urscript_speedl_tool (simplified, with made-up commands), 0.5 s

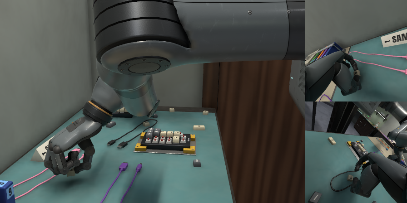R -26 315 986, -1 100 -1, 31 -1 -95, 9, tips 18 28 107, 25 64 109, 6 44 75, -13 40 67. L -180 330 617, -1 100 0, 89 1 45, 4, tips 18 -31 108, 25 -59 109, 6 -44 66, -13 -42 59. Camera 348, 0 26 97, 100 0 0

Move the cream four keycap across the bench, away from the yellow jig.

right: speedl(in_tool([0.000, -0.001, 0.003, 0.00, 0.00, 0.00]), a=5)
right: rq_move(232)
right: set_thumb([0.000, 0.000, 0.000])
right: set_index([0.000, 0.000, 0.000])
right: set_middle([0.000, 0.000, 0.000])
right: set_ring([0.000, 0.000, 0.000])
left: speedl(in_tool([0.000, 0.002, 0.004, 0.00, 0.00, 0.00]), a=5)
left: rq_move(255)
left: set_thumb([0.000, 0.000, 0.000])
left: set_index([0.000, 0.000, 0.000])
left: set_middle([0.000, 0.000, 0.000])
left: set_ring([0.000, 0.000, 0.000])
